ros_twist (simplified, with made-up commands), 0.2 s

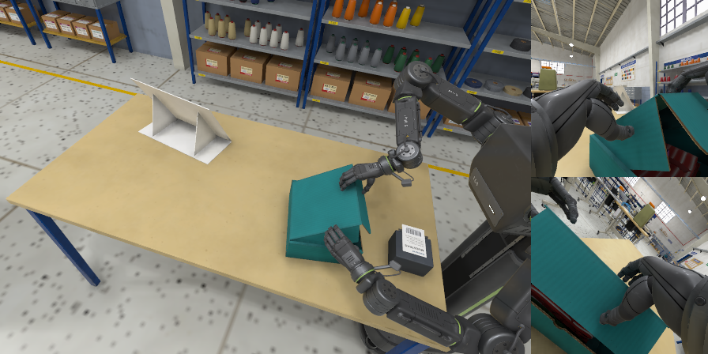R 509 -26 200, 23 3 -97, 97 12 23, 68, tips 13 -2 104, 18 78 105, 4 78 105, -10 78 102, -23 78 91. L 563 148 186, 10 -89 -44, -77 21 -61, 38, tips 13 -13 104, 17 -64 105, 4 -64 105, -10 -67 102, -24 -66 92. Base. Camera 788 648 906, 2 -70 -72, -99 -10 7

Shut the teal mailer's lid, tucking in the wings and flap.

right_twist: {linear: {x: 0.030, y: -0.005, z: -0.062}, angular: {x: 0.03, y: -0.14, z: 0.00}}
right_gripper: {position: 0.054}
right_thumb: {thumb_x: 0.000, thumb_y: 0.000, thumb_z: 0.000}
right_index: {index_x: 0.000, index_y: 0.000, index_z: 0.000}
right_middle: {middle_x: -0.005, middle_y: 0.000, middle_z: 0.000}
right_ring: {ring_x: 0.000, ring_y: 0.000, ring_z: 0.000}
right_little: {little_x: 0.000, little_y: 0.000, little_z: 0.000}
left_twist: {linear: {x: -0.021, y: 0.107, z: 0.002}, angular: {x: 0.46, y: -0.10, z: -0.14}}
left_gripper: {position: 0.050}
left_thumb: {thumb_x: 0.000, thumb_y: 0.006, thumb_z: 0.000}
left_index: {index_x: 0.000, index_y: -0.004, index_z: 0.001}
left_middle: {middle_x: 0.000, middle_y: 0.000, middle_z: 0.000}
left_ring: {ring_x: 0.000, ring_y: -0.001, ring_z: 0.000}
left_little: {little_x: 0.000, little_y: 0.008, little_z: 0.002}
cmd_vel: {linear: {x: 0.000, y: 0.000}, angular: {z: 0.00}}
